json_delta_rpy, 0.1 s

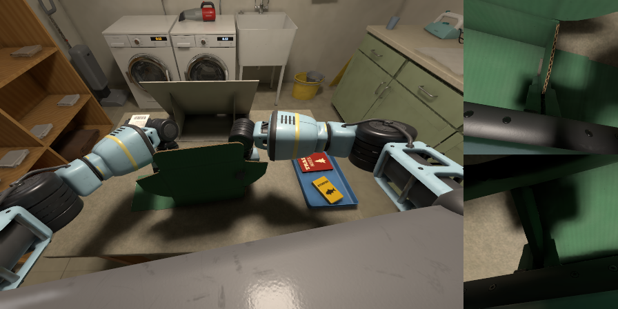R 477 -104 29, -1 0 -100, 3 100 0, 9. L 473 128 24, -49 1 -87, 2 100 0, 3. Base. Head -10 52. Camera 150 -14 576, 61 -11 -78, -18 -98 0

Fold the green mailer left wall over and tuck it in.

{"right": {"grip": 0.04}, "left": {"grip": 0.00}}
